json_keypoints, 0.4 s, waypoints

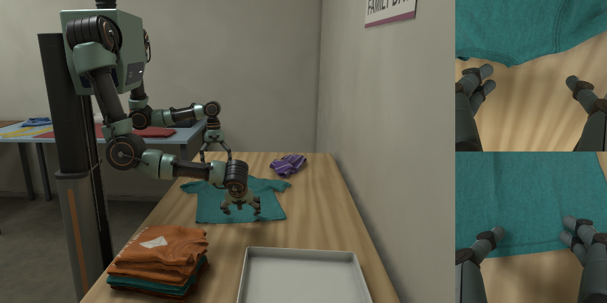R 472 -141 36, 8 63 -77, 100 -4 7, 76, tips 0 -45 147, 12 50 149, -12 47 148. L 379 262 83, 3 -10 -99, -100 -1 -3, 96, tips 0 56 146, 12 -57 147, -12 -56 147. Base. Camera 433 -1243 565, 0 96 -28, 100 -1 -3
{"right": {"points": [463.0, -217.2, 128.1, 424.5, -139.7, 32.2, 519.9, -143.1, 38.9], "thumb": [0.0, -44.6, 147.2], "index": [11.5, 49.7, 148.6], "middle": [-11.5, 46.9, 148.1]}, "left": {"points": [375.8, 274.2, 202.2, 321.4, 261.9, 81.2, 437.1, 262.8, 84.5], "thumb": [0.0, 56.1, 145.8], "index": [11.5, -57.0, 146.8], "middle": [-11.5, -56.4, 146.7]}, "base": [0.0, 0.0, 0.000]}

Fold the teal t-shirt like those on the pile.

{"right": {"points": [440.5, -207.5, 138.4, 399.4, -138.0, 35.8, 501.9, -140.9, 44.4], "thumb": [0.0, -50.4, 145.9], "index": [11.5, 48.2, 146.4], "middle": [-11.5, 48.4, 146.6]}, "left": {"points": [321.2, 232.1, 195.1, 274.9, 210.7, 74.6, 379.1, 211.5, 79.6], "thumb": [0.0, 50.0, 145.3], "index": [11.5, -49.7, 146.2], "middle": [-11.5, -48.3, 146.1]}, "base": [0.0, 0.1, 0.000]}
